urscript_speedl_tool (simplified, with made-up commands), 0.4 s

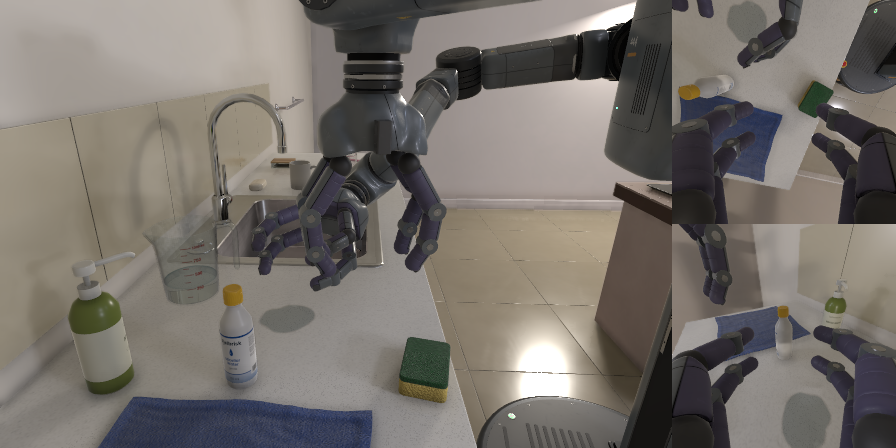R -69 263 542, -49 24 -84, -86 0 51, 75, tips 22 -47 176, 22 47 176, -22 47 176, -22 -46 176. L 34 201 438, -1 100 0, 99 1 17, 79, tips 22 49 176, 22 -49 176, -22 -49 176, -22 49 176. Camera 386, 0 35 94, 100 1 0

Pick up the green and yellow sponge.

right: speedl(in_tool([0.009, 0.000, -0.009, 0.00, 0.00, 0.00]), a=5)
right: rq_move(129)
right: set_thumb([0.000, 0.000, 0.000])
right: set_index([0.000, 0.000, 0.000])
right: set_middle([0.000, 0.000, 0.000])
right: set_ring([0.000, 0.000, 0.000])
left: speedl(in_tool([-0.008, 0.142, 0.162, 0.00, 0.01, 0.55]), a=5)
left: rq_move(121)
left: set_thumb([0.000, 0.000, 0.000])
left: set_index([0.000, 0.000, 0.000])
left: set_middle([0.000, 0.000, 0.000])
left: set_ring([0.000, 0.000, 0.000])
